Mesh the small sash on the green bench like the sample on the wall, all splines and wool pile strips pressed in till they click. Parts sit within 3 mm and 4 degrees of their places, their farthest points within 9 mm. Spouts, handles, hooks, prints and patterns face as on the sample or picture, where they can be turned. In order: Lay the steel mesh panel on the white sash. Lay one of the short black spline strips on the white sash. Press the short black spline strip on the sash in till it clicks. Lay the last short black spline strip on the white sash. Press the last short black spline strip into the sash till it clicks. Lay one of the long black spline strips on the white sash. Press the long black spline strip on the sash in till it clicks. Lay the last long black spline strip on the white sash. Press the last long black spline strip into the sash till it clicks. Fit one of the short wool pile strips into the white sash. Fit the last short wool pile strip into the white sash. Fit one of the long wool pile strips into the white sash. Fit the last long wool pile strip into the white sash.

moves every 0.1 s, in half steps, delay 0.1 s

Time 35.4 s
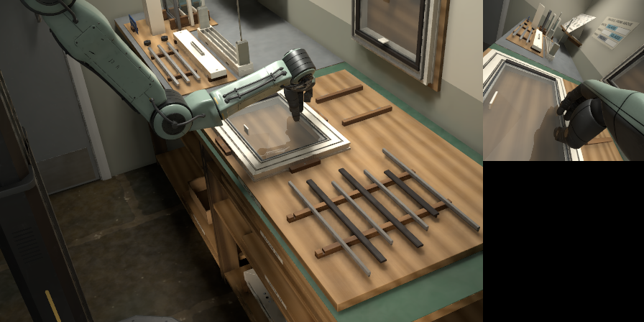C535 R521721619502599511512489599025t519534648i531578650m508578650r486548580e441676554

R563500416498530499500
R562500417499530498500
R562500417501530498500
R563500416501528498500
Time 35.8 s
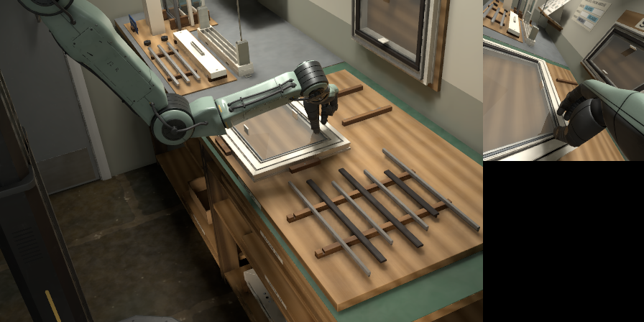C535 R535721600504599510534489593024t520535649i531577650m508578650r486548580e443676547

R564500416499528498500
R562500417498528499500
R562500417500530500500
R562500417501530498500
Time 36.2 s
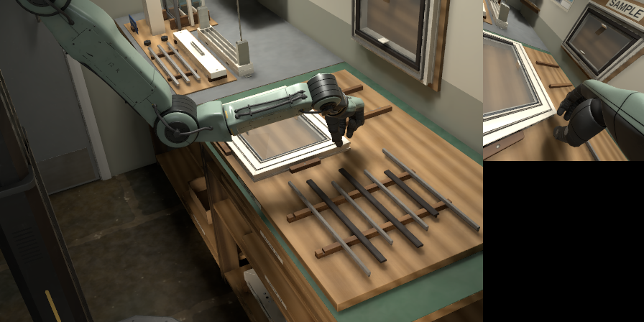C535 R549721581507599510553488584024t520535649i531577650m508578650r486548580e448674542

R562500417501528498500
R562498417499528498500
R562500417498530499500
R562502417500530500500
